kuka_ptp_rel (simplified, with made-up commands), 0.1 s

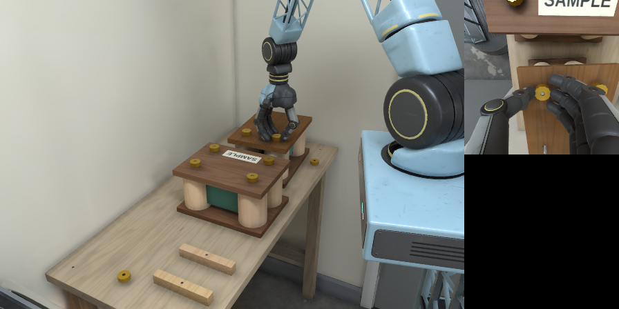R joints 53 36 1 117 -1 27 -33, 412 -452 176, 0 0 -100, 95 -30 0, 27, tips 0 -24 176, 30 23 178, 0 26 179, -30 21 178. Torso joints 624. Base. Camera 245 782 754, 23 -86 -47, -97 -24 -3

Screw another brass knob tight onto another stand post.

PTP_REL {A1 -0.60, A2 0.01, A3 -0.71, A4 -0.03, A5 0.63, A6 0.20, A7 1.71}
GRIP(25.9)
SET_thumb({thumb_x 0.0, thumb_y -2.4, thumb_z -0.4})
SET_index({index_x 0.0, index_y -1.5, index_z 0.0})
SET_ring({ring_x 0.0, ring_y -1.8, ring_z -0.5})
